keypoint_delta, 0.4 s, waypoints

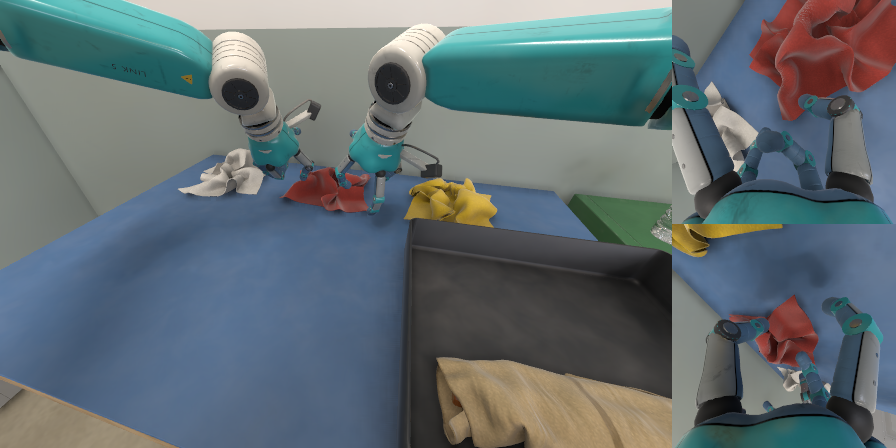R 51 210 428, -13 87 48, -97 -2 -23, 46, tips 0 -30 123, 58 0 123, 0 30 123, -101 0 103. L -96 215 472, 11 85 52, 98 0 -20, 46, tips 0 30 123, 98 0 106, 0 -30 124, 17 0 79. Base. Head 11 35. Camera 276, 0 58 81, 100 0 0

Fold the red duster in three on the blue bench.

R495510507505499504496499502t500501499i499500500m500500500r500500500 L497507511501497504501496505t500501501i500500501m500500500r500500500 B500500500 E500500
